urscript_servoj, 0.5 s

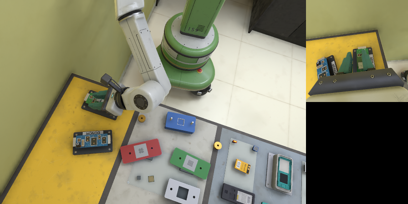R joints 71 95 -123 111 48 -97 -38, 754 -391 925, -5 -77 -63, -100 6 0, 30. Torso joints 406. Base. Camera 1005 -219 1591, -40 3 -92, -17 98 11
servoj([1.2395, 1.6543, -2.1434, 1.9307, 0.8413, -1.6852, -0.6603])
rq_move(174)
set_torso([0.406])
set_base([0.000, 0.000, 0.0000])

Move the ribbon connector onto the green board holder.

servoj([1.1018, 1.6334, -2.1393, 1.6884, 0.7732, -1.4941, -0.8814])
set_base([0.000, 0.000, 0.0001])
